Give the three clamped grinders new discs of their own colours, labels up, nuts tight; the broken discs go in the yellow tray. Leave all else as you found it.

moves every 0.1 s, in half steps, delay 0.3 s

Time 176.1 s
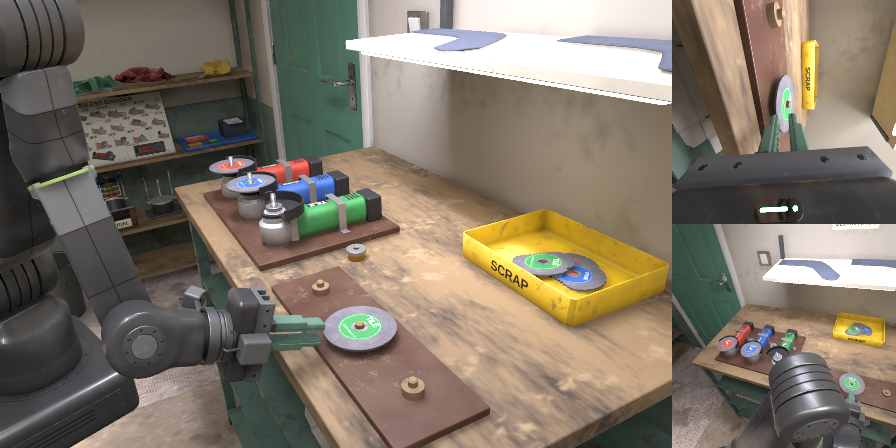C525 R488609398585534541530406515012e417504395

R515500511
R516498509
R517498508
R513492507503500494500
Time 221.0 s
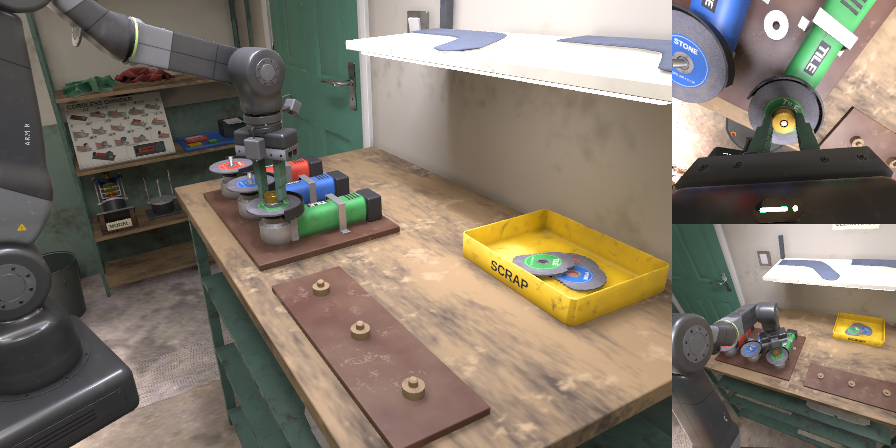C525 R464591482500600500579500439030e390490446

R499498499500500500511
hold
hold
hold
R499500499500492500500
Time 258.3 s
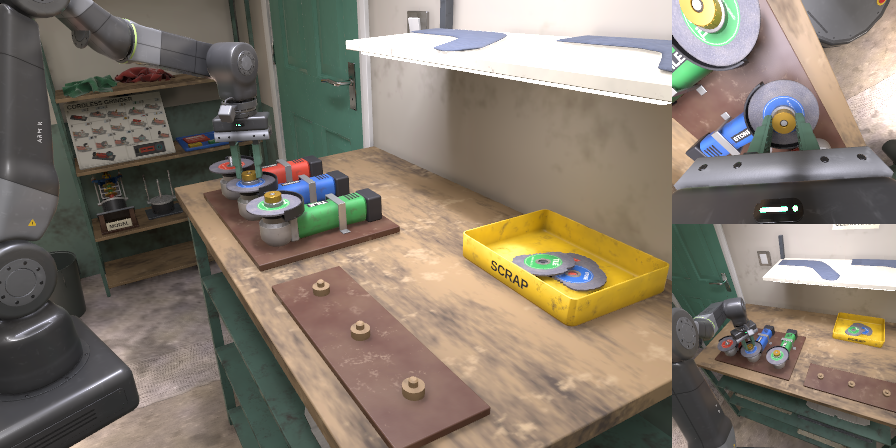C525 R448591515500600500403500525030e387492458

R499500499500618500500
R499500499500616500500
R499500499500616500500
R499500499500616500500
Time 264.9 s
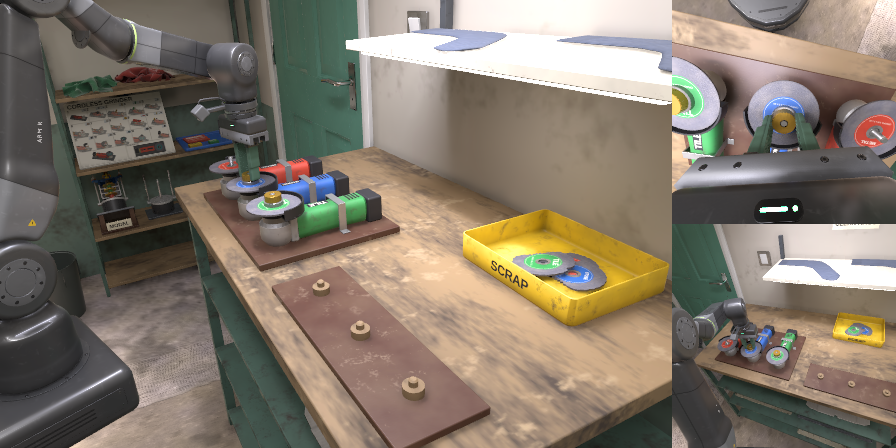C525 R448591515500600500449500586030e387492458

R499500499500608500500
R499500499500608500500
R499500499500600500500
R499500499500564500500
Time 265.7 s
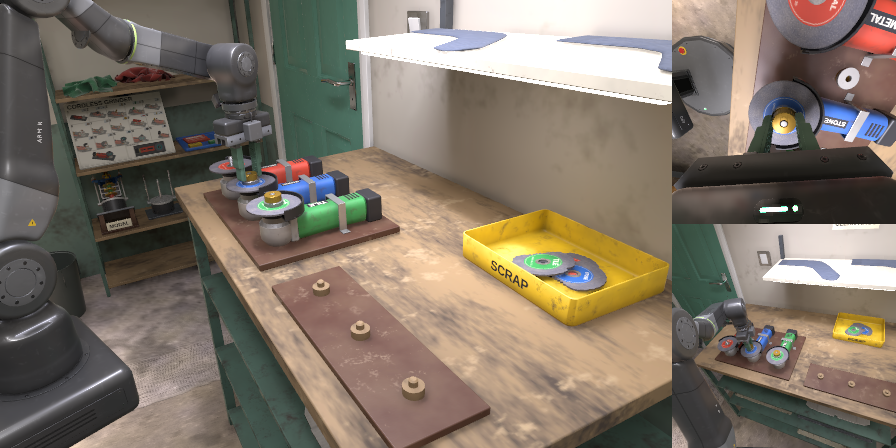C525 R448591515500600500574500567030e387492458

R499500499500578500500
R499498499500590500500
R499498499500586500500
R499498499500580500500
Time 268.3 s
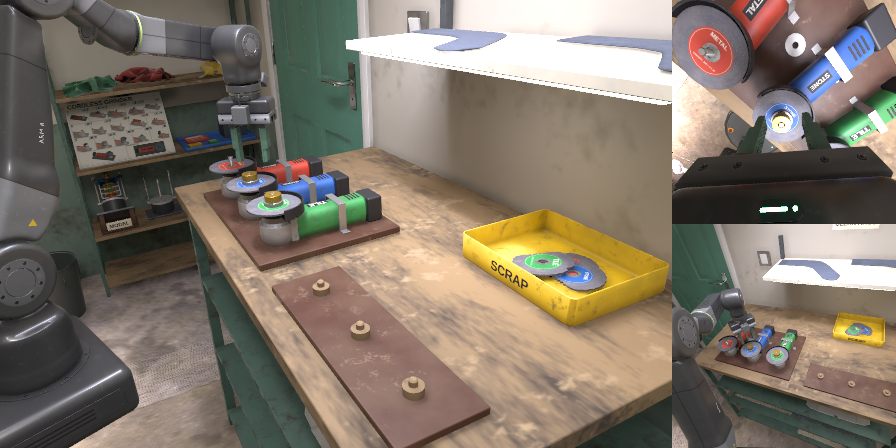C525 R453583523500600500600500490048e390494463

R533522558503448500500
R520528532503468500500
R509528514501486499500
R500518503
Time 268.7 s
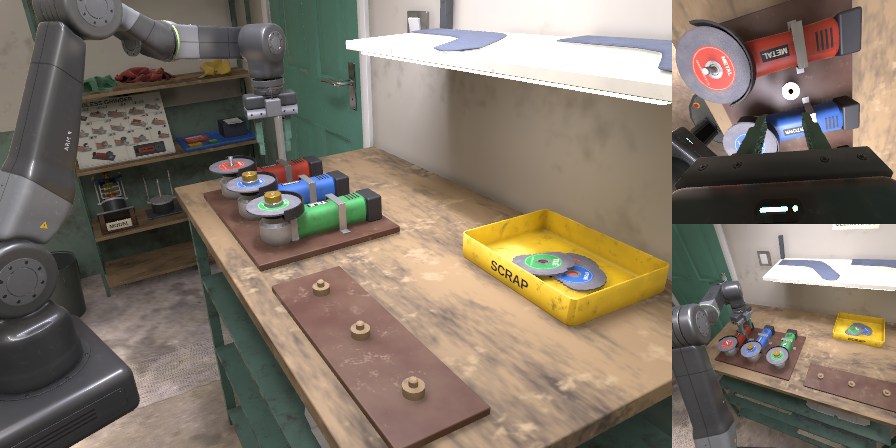C525 R462586540500600499593501537048e399503477

hold
hold
hold
hold
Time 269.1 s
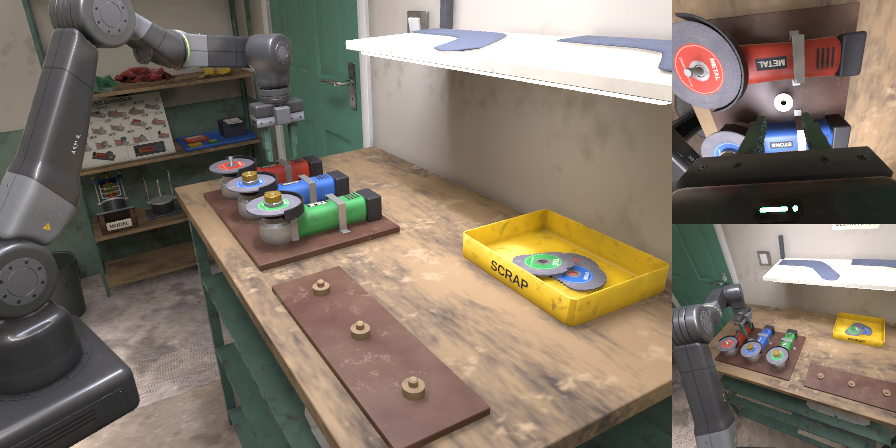C525 R463590542500600500590500543048e400505479

hold
R500498497
hold
R500498497
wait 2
R499520499
R499544499
R499570499
R497580497
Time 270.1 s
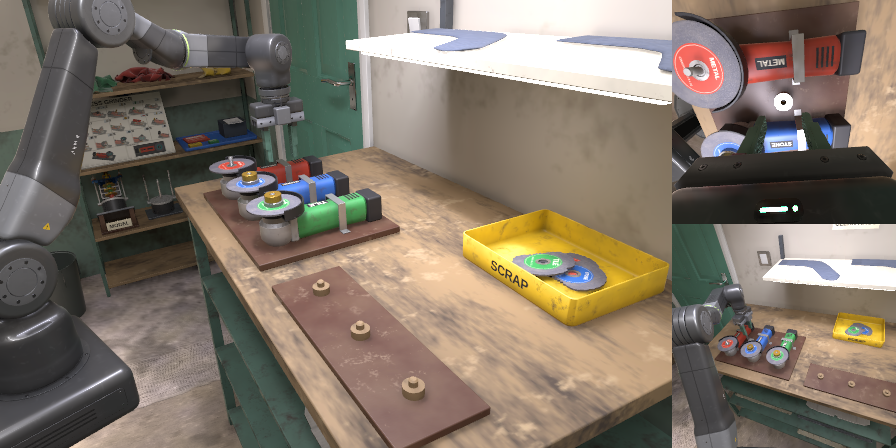C525 R463591542500600500590500543048e401505479

R497568497
R499544499
R500520497
hold
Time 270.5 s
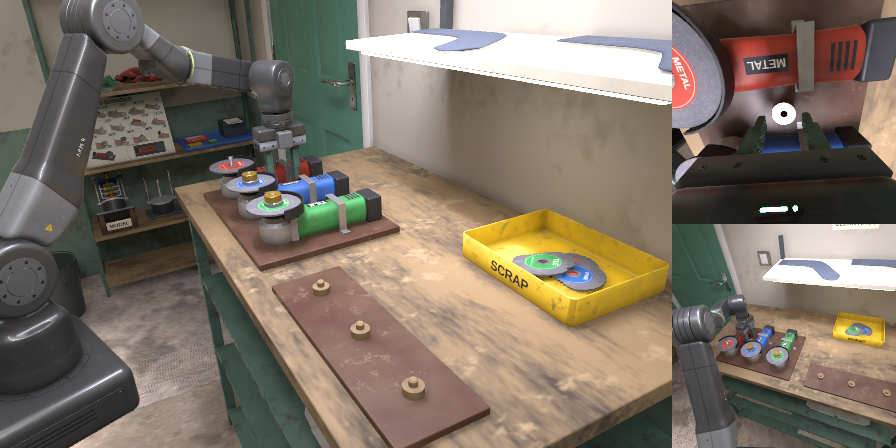C525 R463607542500600500590500543048e403509483

hold
R499498499500500500460
R499498499500500500460
R500498500500500500460
hold
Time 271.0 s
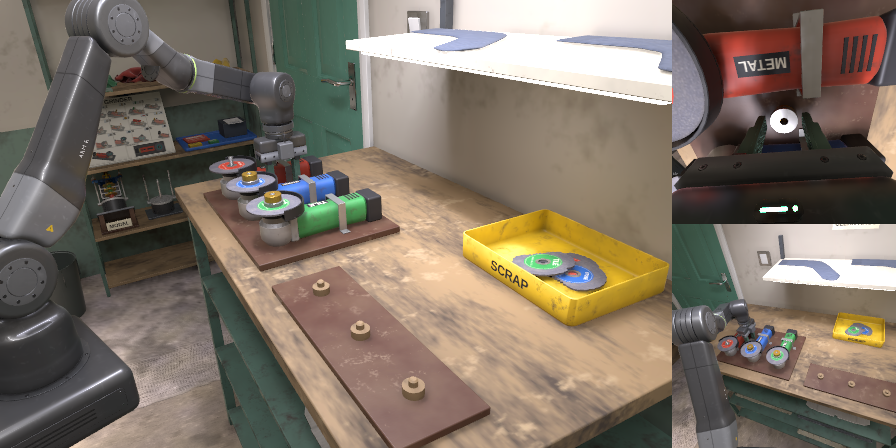C525 R463610542500600500590500543048e404510484

R499498499500500500464
hold
hold
hold
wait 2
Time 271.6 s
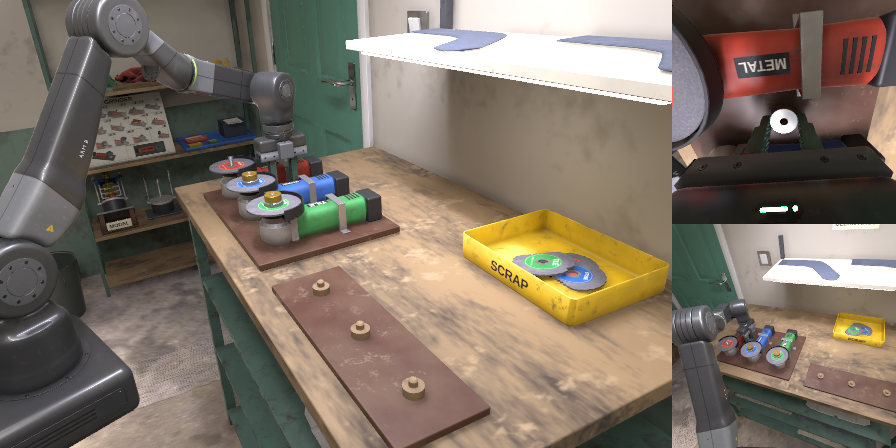C525 R463610542500600500590500543036e404510484

hold
R500480497
R500458497
R500426497
R499404499500496500500
R492404500500484500500
R482422502500468500500
R468450505500440500500
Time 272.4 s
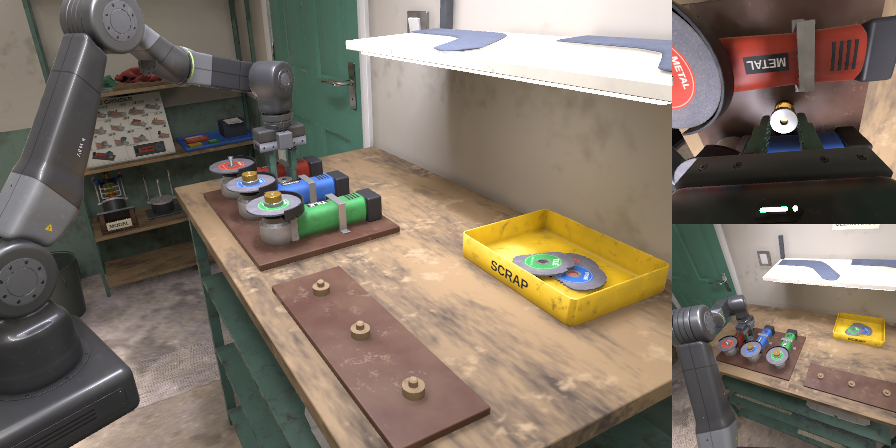C525 R463599542500600500590500543036e401506480

R455470507500414500500
R449486508500402500500
R449494508501398501500
R448498509499398501500
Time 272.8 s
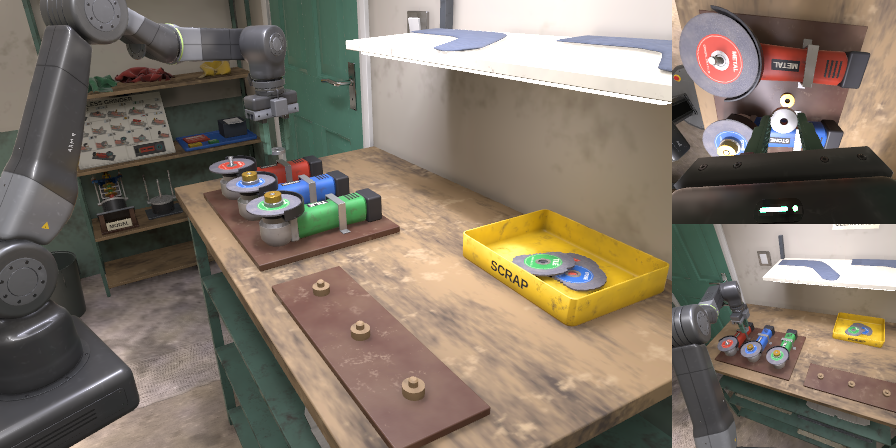C525 R458584543500600500571500570036e396502477

R448498509499398501500
R448496509500398500500
R449496508501398501500
R449498508500400500500
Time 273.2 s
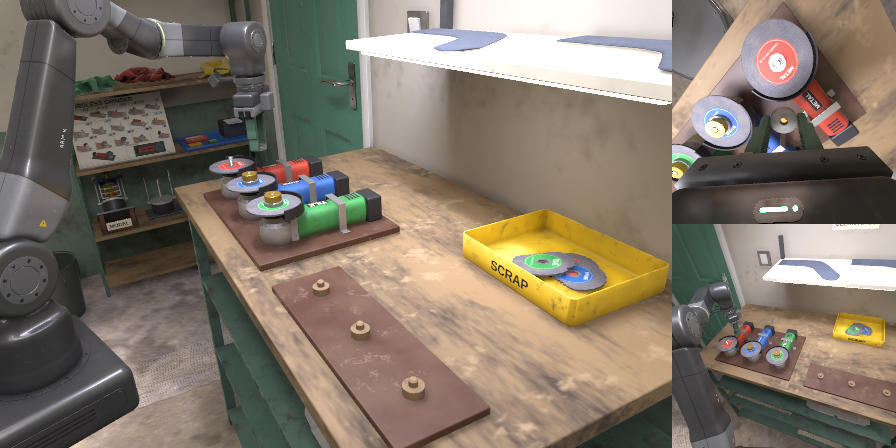C525 R448583545500600500504500600036e391500475

R452502507500404500500
R463510504500426500500
R477516501501454501500
R490512499501478501500
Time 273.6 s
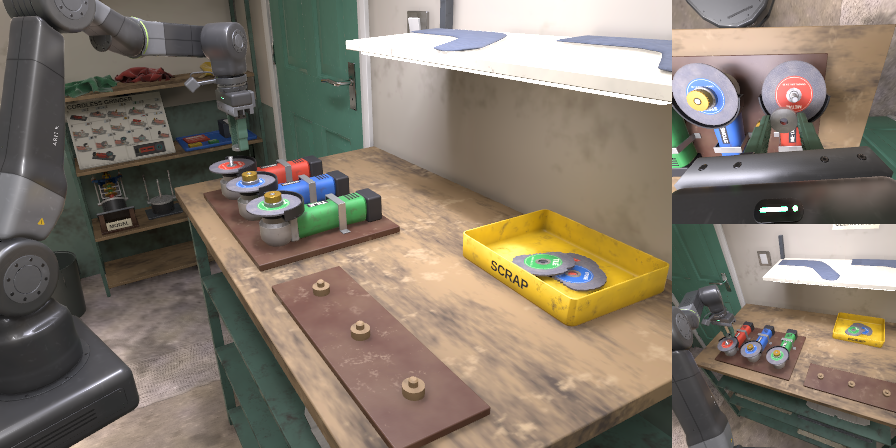C525 R437583547500600500436500577036e385498474

hold
hold
hold
R499500499497500497500
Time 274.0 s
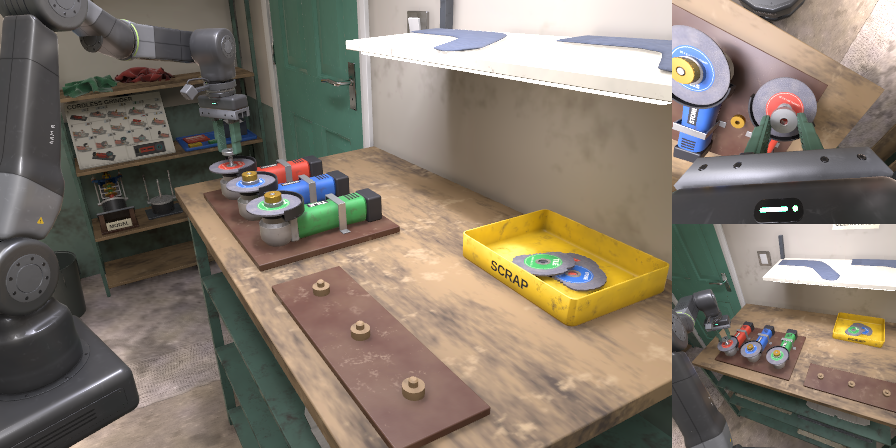C525 R433586547500600500416499554036e385498474

R499504501493500490500
R499506501491500486500
R499504499491500483500
R500502497492500485500
R499502499
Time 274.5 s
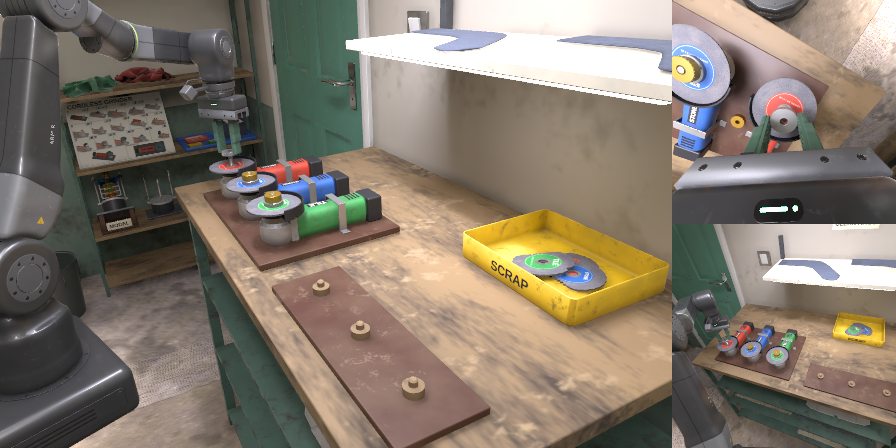C525 R432587548504600497416505554036e383498476

R500502497
R501500496
R503500494
hold
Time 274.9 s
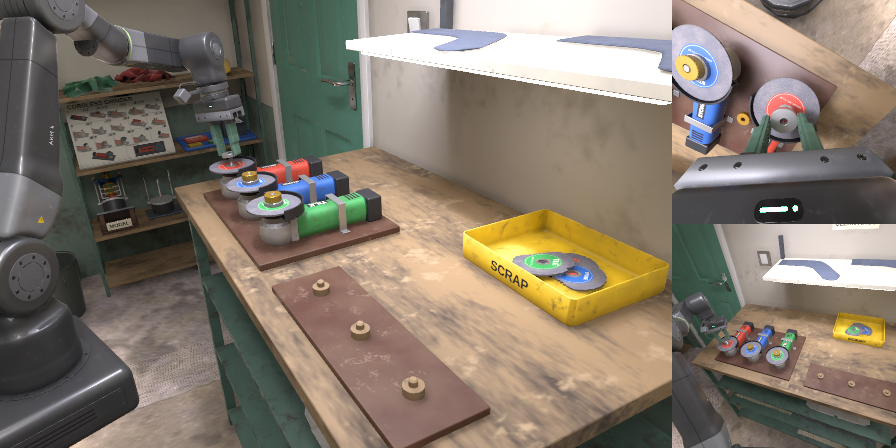C525 R432588548512599493416514553036e382499477

R503500497500500503500
R503502497506500508500
R500504497509500514500
R500506497510500515500
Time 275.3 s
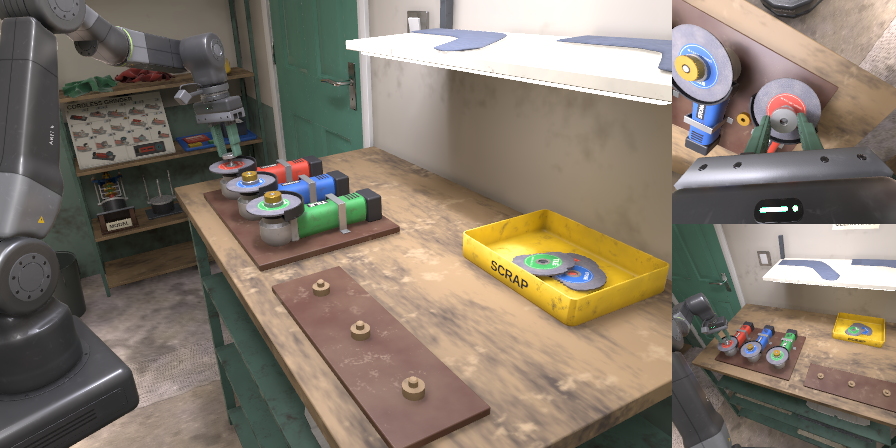C525 R433588548512599493416514553036e383499477

R499508499508500512500
R499508499504500507500
R499508499
R500508497
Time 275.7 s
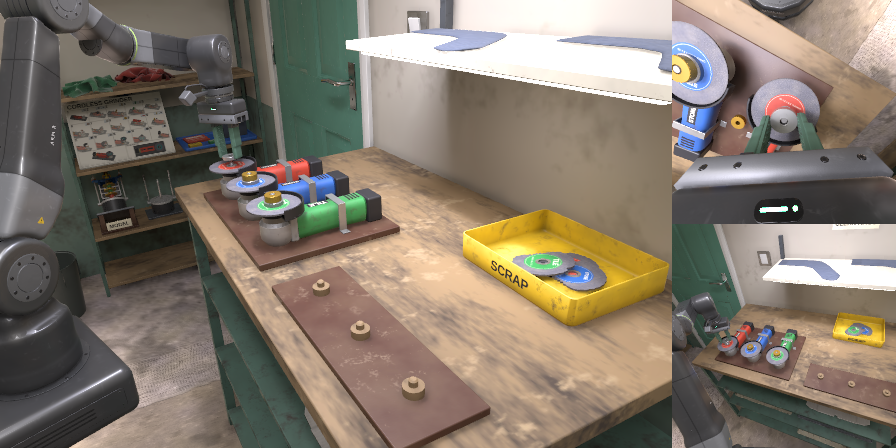C525 R433590548502600498416502554036e385499476

R500508497
R499508499
R499508499
hold
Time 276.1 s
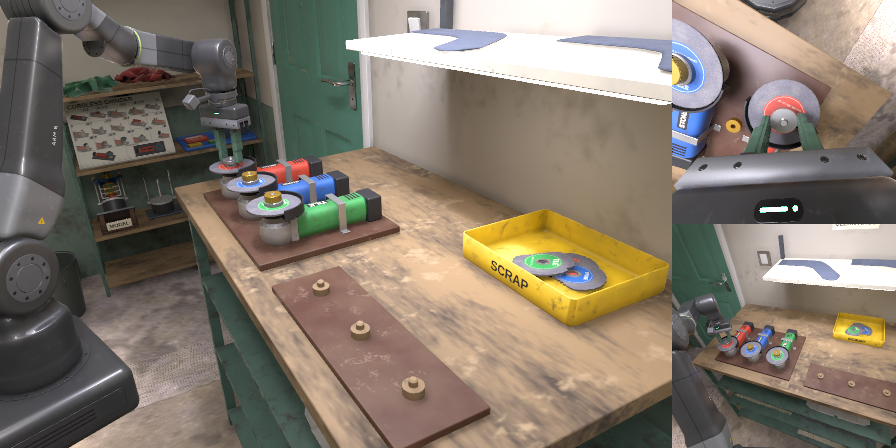C525 R433592548500600499416500554036e385499476

hold
R500498497500500500512
hold
hold
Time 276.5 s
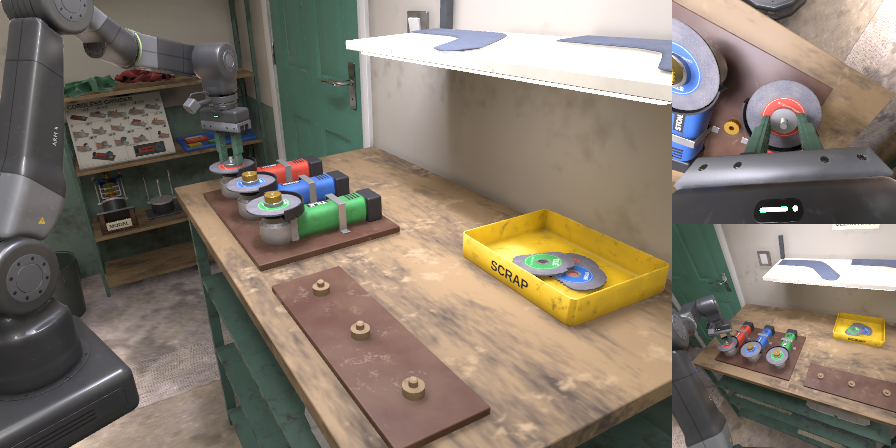C525 R433593548500600500416500554036e385499476

hold
hold
hold
hold
R499484499
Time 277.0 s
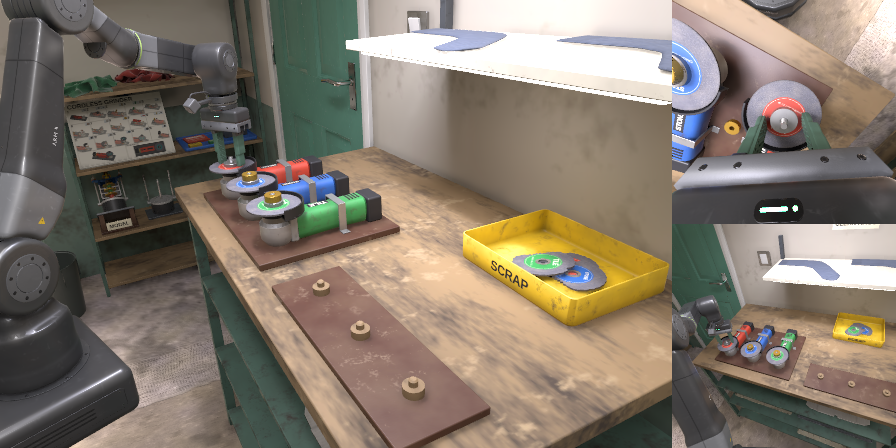C525 R433593548500600499416500554048e385499476

R500466497500500500496
R506454497501494499500
R517454494500486500500
R539468490500462500500
R566488485500436500500
R586498481500420500500
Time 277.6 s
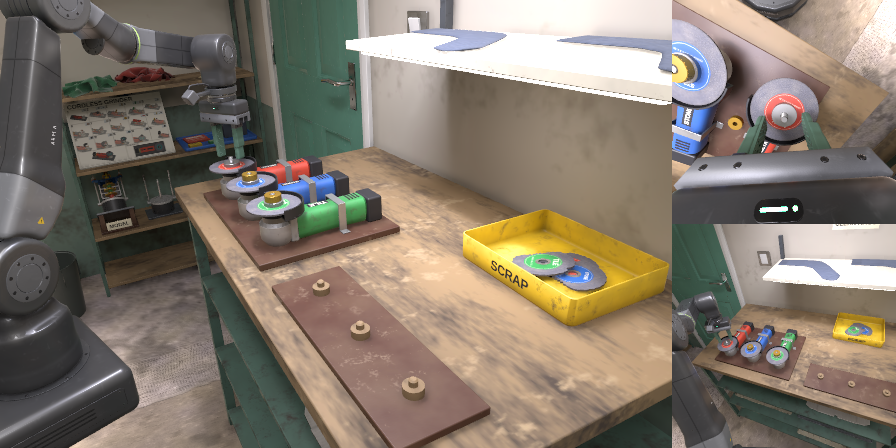C525 R434586547500600500414500551045e385498474

R593498480500412500500
R590506480500414500500
R580514481500422500500
R553526487500446500500
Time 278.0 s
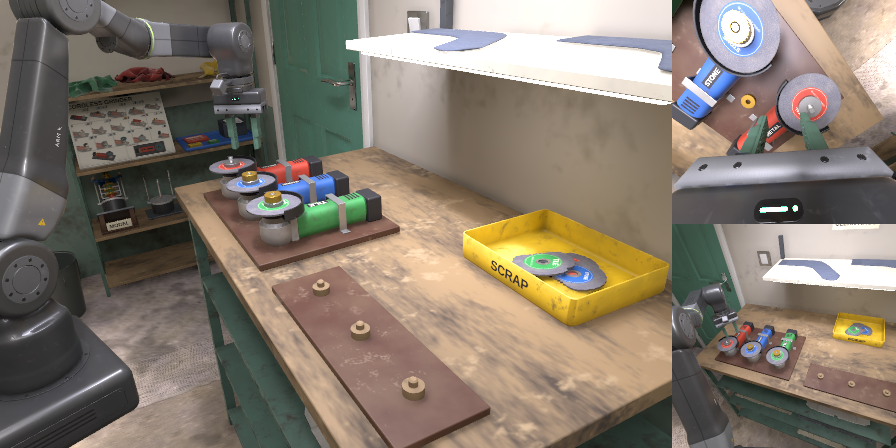C525 R448584545500600500400500506044e393501476

R527532492501472499500
R508524497501490499500
hold
hold
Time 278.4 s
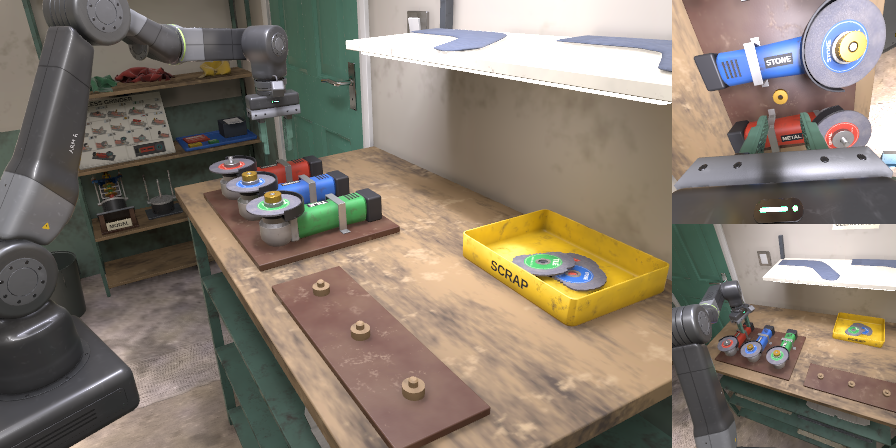C525 R463588542499600500409499459044e400505479

hold
R499512499
R499530499
R499556499
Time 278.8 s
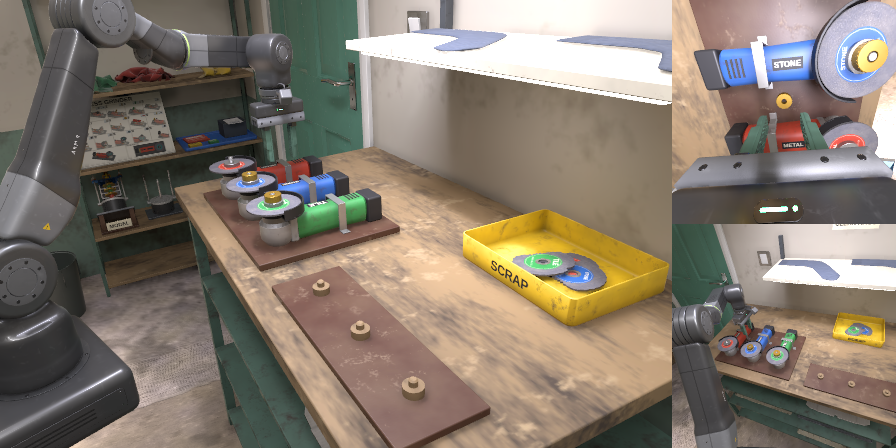C525 R463590542500600500410500457044e401505479

R499572499
R498576496
R500566497
R499546499
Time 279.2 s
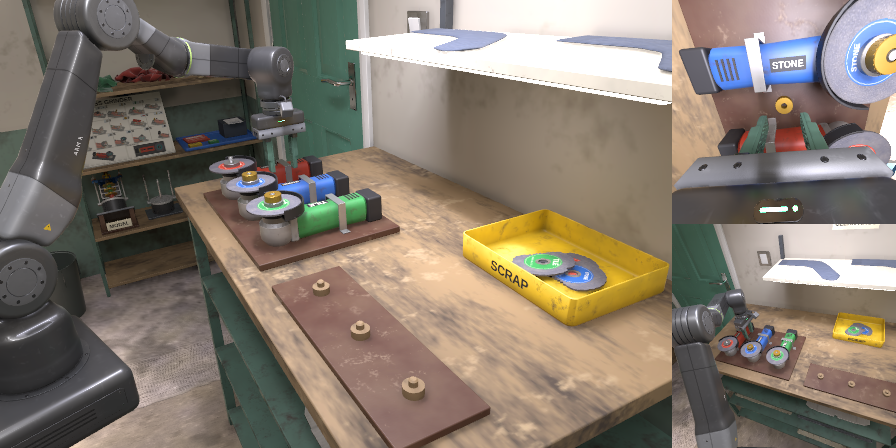C525 R463601542500600500410500457044e402508481

R499528499
R499512499
hold
hold
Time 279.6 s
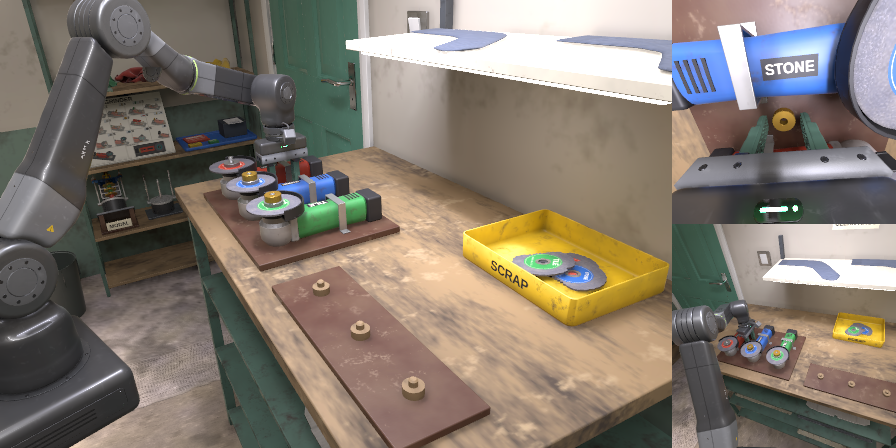C525 R463612542500600500410500457044e404510484

R499498499500498500460
R499498499500498500460
R500498497500500500460
hold
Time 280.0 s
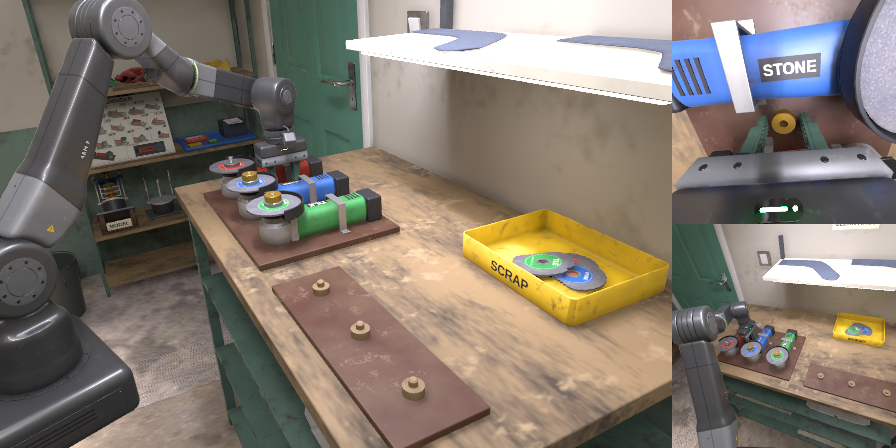C525 R463613542500600500410500456044e404511485

R499498499500500500469
hold
hold
hold
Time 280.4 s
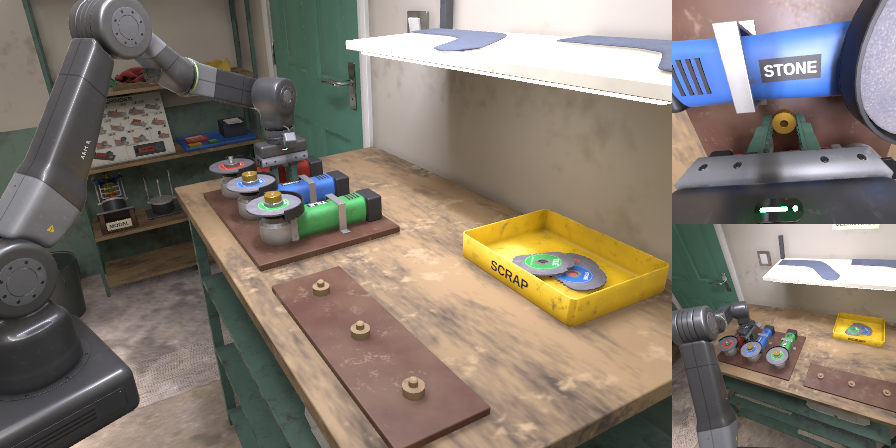C525 R463613542500600500410500456031e404511485

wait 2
R500480497
R501458499
R500424500
R499400499
R494396497500492500500
